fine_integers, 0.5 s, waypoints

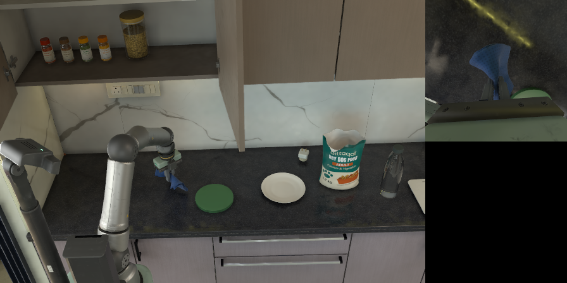R 512 -150 83, 0 0 -100, 61 -79 0, 10. Camera -1010 -435 1452, 79 5 -61, 2 -100 -5
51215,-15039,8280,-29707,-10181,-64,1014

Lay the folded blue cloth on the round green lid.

45460,-30431,10616,-27360,-15490,15,609
